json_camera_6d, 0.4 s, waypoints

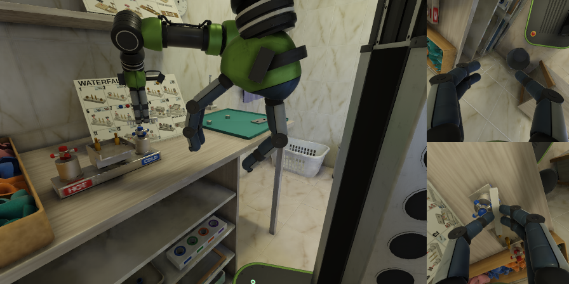R -220 -75 629, 6 95 31, 38 27 -89, 8, tips 0 -14 145, 12 10 146, -12 11 146. L 15 10 281, -34 84 42, 91 40 -6, 60, tips 0 39 145, 12 -38 146, -12 -38 146. Base. Camera 314, -2 -93 -36
{"right": {"position": [-0.220, -0.075, 0.629], "rotation": [0.924, -0.169, 0.342, 0.377, 0.268, -0.887], "gripper": 0.008, "thumb": [0.000, -0.014, 0.145], "index": [0.012, 0.010, 0.146], "middle": [-0.012, 0.011, 0.146]}, "left": {"position": [0.015, 0.010, 0.281], "rotation": [0.224, -0.363, 0.904, 0.913, 0.404, -0.064], "gripper": 0.060, "thumb": [0.000, 0.039, 0.145], "index": [0.012, -0.038, 0.146], "middle": [-0.012, -0.038, 0.146]}, "base": [0.000, 0.000, 0.000]}

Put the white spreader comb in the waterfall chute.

{"right": {"position": [-0.298, -0.035, 0.578], "rotation": [0.686, -0.281, 0.671, 0.724, 0.167, -0.669], "gripper": 0.000, "thumb": [0.000, -0.007, 0.143], "index": [0.012, 0.004, 0.144], "middle": [-0.012, 0.005, 0.144]}, "left": {"position": [0.014, 0.010, 0.281], "rotation": [0.224, -0.362, 0.905, 0.912, 0.404, -0.064], "gripper": 0.060, "thumb": [0.000, 0.039, 0.145], "index": [0.012, -0.039, 0.147], "middle": [-0.012, -0.039, 0.147]}, "base": [0.000, 0.000, 0.000]}
